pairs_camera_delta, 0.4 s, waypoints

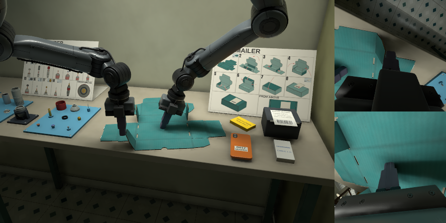R -17 55 1040, -36 84 41, 93 30 20, 0. L -158 69 911, 1 89 46, -100 3 -4, 0. Base. Camera 543, -2 -89 -46

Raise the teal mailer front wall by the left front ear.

R: position x=+1 y=+8 z=+6 rotation rx=+0.3 ry=+0.2 rz=-0.2 | L: position x=+56 y=+0 z=+2 rotation rx=+0.2 ry=+0.3 rz=-0.4 grip=+1
